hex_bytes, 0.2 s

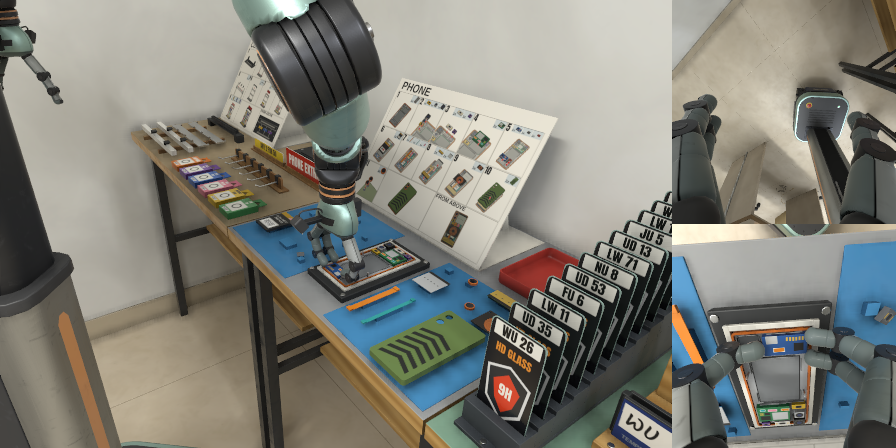R 0 485 750, 0 100 4, -55 -3 84, 36, tips 0 -26 129, 12 26 131, -12 26 130. L -687 256 1104, 0 100 0, 99 0 -12, 126, tips 0 75 145, 12 -74 147, -12 -74 147. Base. Camera 1283, 0 46 89, 100 0 0

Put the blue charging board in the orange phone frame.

7FD8037DC800800800B038007ED801800813800800813800800800800800800800000800800800800800800800800800800800800
